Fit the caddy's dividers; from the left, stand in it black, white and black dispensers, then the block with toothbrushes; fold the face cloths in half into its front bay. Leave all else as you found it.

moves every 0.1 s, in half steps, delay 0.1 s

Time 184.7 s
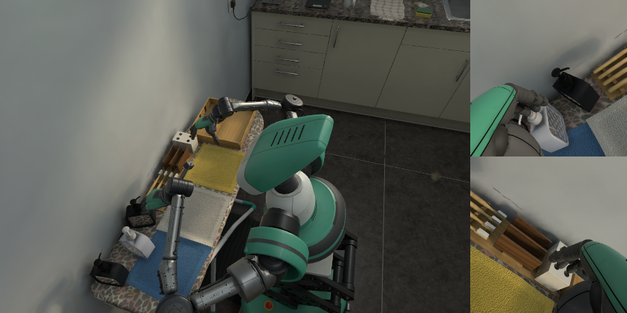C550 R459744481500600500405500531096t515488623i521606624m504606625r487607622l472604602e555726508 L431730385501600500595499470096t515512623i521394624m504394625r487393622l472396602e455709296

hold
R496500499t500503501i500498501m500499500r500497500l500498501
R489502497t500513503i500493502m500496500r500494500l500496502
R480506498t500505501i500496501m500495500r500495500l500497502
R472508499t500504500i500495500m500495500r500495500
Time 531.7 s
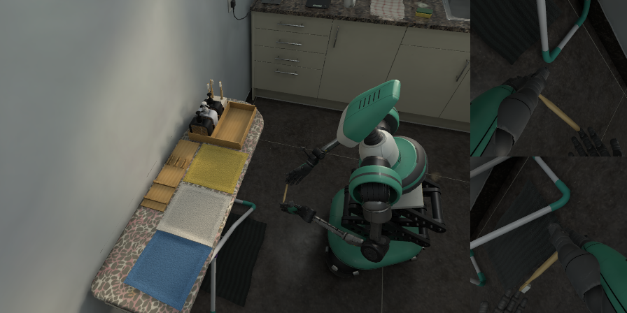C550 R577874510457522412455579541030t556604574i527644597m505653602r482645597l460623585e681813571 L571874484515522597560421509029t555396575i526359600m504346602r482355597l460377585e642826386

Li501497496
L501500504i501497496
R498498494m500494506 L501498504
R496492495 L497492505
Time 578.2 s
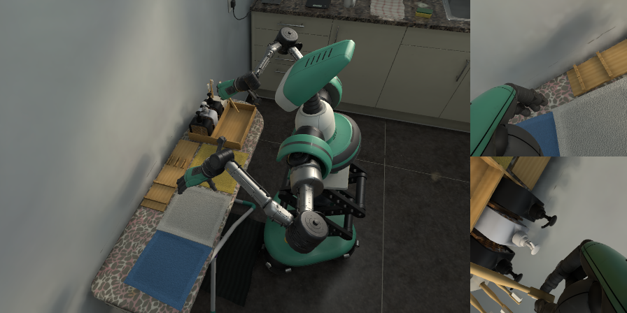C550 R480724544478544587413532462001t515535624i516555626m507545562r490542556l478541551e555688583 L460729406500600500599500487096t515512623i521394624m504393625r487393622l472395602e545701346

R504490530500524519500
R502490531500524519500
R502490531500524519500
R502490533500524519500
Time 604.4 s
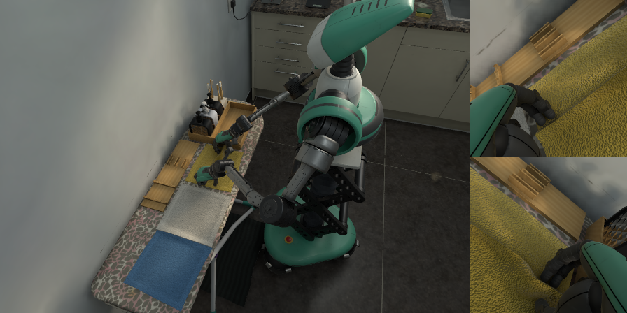C550 R477786499499600497404500527023t516532622i523571625m506570624r490540561l479540555e567728548 L460785451501600503593500463055t515488624i524418625m506418625r490460565l478461559e528715371

Rt499493501i500501500m500501500r500501500l501500500 Lt500491500i500503500m500503500
Rt499488502i501505501m500505501r500500503l500500502 Lt501482498i499508500m500507499r500500497l501499498
Rt499485502i501507501m500508501r500500504 Lt501473495i499512499m500511498
Rt500486501i501507500m500508501l500498503 Lm500510498l501499497
Rt500488501i500506500m500507501r500500502l500499503 Lt500490498i500507499m500507499r500500497l501500498
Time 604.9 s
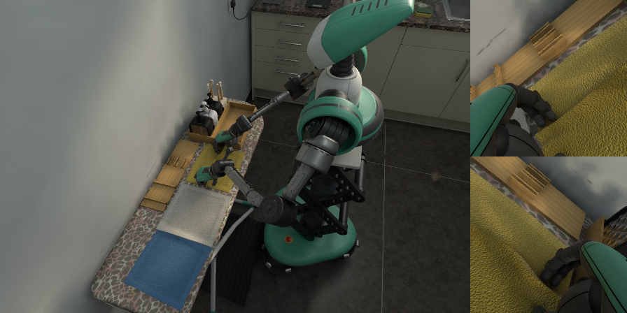C550 R477786499499600496404500527035t515524624i524574625m506573625r491540563l479540556e567728548 L460785451501600503593500463034t516474623i523424625m506425624r490460563l479460558e528715371

Rt500490500m500505501r500500502 Lt500501501m500503501l500500498
Rt500492500i500503500 Lt499506502r500500497l500500498
Rt500499500i500498500m500500501l500500501 Lt500506502i500502500m500500501
Rt500509500i500497500m500497500 Lt500507502i500500501m500498501r500499500
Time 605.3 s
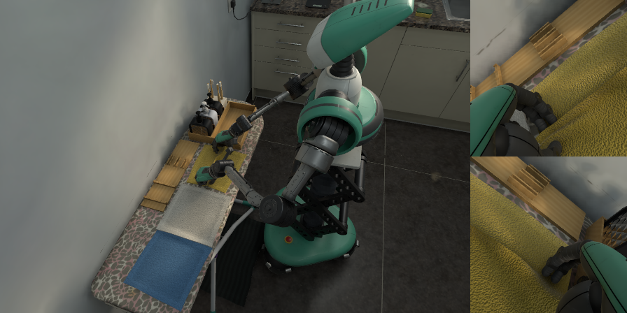C550 R477786499499600496404500527050t515514624i524580625m506579625r491540565l479539559e567728548 L460786451501600503593500463020t516465622i523430624m506431624r490460561l479460555e528715371

Rt501518498i499493500m500493499r500501498l500501498 Lt500511502i500496501m500495501r500500502l501501502
Rt502526495i499490499m500489497r500500497l501500497 Lt499514502i500494501m500494501r500499505l500501504
Ri499491498l501501497 Lt499513501m500493501
Rt500508498i500494499m500494499r500500497l501501498 Lt499512501i501494500m500494501r500499503l500500503
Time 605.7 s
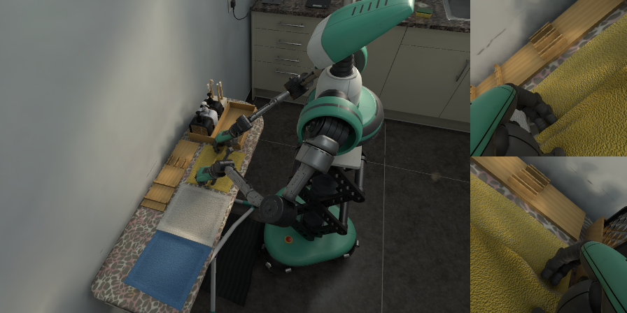C550 R477786499499600496404500527023t516533622i523571625m506571624r491540563l479539557e567728548 L460785451501600503593500463034t515476624i523427625m506427624r490459563l479461557e528715371

Rt499498502r500500497l501501498 Lt500510501i501495500m500495501r500500502
Rt499494503i500500501m500500501l500500498 Lt500508501m500495501
Rt499495502r500500498l500500498 Lt500502500i500501500m500500501r500501501
Rt499494501i500502500m500502501r499500500l499500500 Lt501493499i500503500m500502500r500501500
